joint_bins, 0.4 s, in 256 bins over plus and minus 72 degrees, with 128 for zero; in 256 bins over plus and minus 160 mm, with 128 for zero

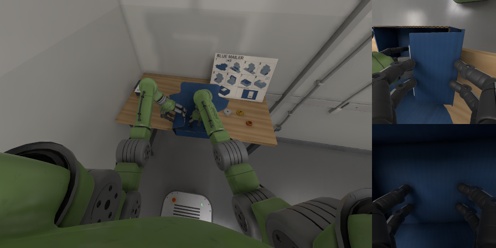R joints -21 14 58 22 38 -115 -31, 565 -9 887, 2 1 -100, 0 100 0, 73, tips 18 -44 147, 18 45 146, -18 44 146, -18 -44 147. L joints 6 -4 79 29 79 -130 -40, 545 120 977, 3 -51 -86, -1 86 -51, 62, tips 18 40 147, 18 -38 147, -18 -38 147, -18 35 145. Torso joints 743. Base. Head 8 56. Camera 96 9 1578, 56 8 -83, 14 -99 0

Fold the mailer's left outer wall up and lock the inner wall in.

128 128 128 128 128 128 128 150 128 128 128 128 127 128 128 128 128 128 128 128 127 127 129 129 126 127 129 94 128 119 126 128 144 124 128 145 124 128 87 128 128 128 128 128 128 128
